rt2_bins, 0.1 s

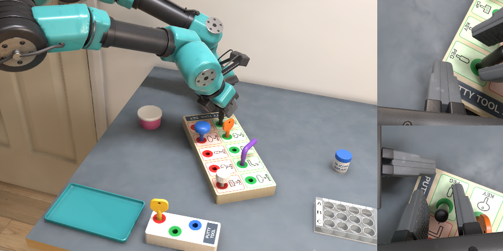R 867 118 83, 40 41 -82, 72 -70 0, 31. L 888 169 52, 48 -66 -58, -81 -59 0, 0. Camera 763 -773 673, 1 80 -59, 100 1 4

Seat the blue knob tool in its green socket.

0 126 125 139 128 128 128 109 128 128 128 128 128 128 255
